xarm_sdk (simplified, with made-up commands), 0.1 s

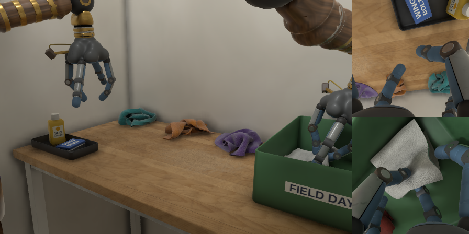R 657 -433 54, 3 34 -94, -5 -94 -34, 8, tips 0 -12 180, 70 0 179, 0 15 181, -90 0 179. L 468 220 176, 8 0 -100, -50 87 -4, 36, tips 0 28 179, 146 0 158, 0 -28 179, -145 0 158. Base. Camera -181 -481 339, 83 50 -25, 52 -86 0
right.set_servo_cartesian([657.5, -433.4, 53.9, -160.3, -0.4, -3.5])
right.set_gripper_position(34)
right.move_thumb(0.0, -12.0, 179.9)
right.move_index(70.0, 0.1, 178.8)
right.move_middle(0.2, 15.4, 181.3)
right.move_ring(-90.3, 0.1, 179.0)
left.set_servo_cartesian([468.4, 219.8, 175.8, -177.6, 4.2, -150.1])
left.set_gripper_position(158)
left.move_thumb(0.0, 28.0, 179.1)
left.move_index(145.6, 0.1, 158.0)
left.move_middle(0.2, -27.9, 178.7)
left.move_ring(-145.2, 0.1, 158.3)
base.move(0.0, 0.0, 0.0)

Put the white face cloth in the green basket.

right.set_servo_cartesian([657.1, -433.7, 52.7, -160.3, -0.4, -3.4])
right.set_gripper_position(0)
right.move_thumb(0.0, -7.2, 177.5)
right.move_index(70.0, 0.2, 178.9)
right.move_middle(0.2, 8.0, 177.9)
right.move_ring(-90.6, 0.1, 179.1)
left.set_servo_cartesian([468.4, 220.0, 175.4, -177.5, 4.2, -150.1])
left.move_thumb(0.0, 27.8, 179.0)
left.move_index(145.9, 0.1, 157.7)
left.move_middle(0.2, -28.2, 178.8)
left.move_ring(-145.7, 0.1, 158.1)
base.move(0.0, 0.2, 0.0)
